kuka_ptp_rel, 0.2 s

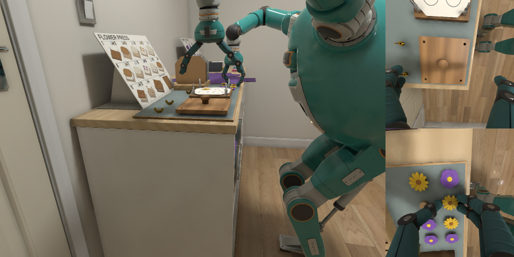R joints 119 94 -96 135 95 -74 -116, 375 -269 827, -3 -1 -100, -100 0 3, 26, tips 0 -23 146, 12 21 147, -12 21 147. L joints 144 81 -102 124 -65 75 -113, 418 178 933, -1 -9 -100, -100 -1 1, 126, tips 0 91 135, 12 -90 136, -12 -90 136. Torso joints 366. Base. Camera 295 923 1016, 23 -91 -34, -97 -23 -4

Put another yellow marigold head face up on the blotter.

R: GRIP(22.7)
R: SET_thumb({thumb_x 0.0, thumb_y 1.2, thumb_z -0.9})
R: SET_index({index_x 0.0, index_y -1.4, index_z -1.0})
R: SET_middle({middle_x 0.0, middle_y -2.2, middle_z -1.0})
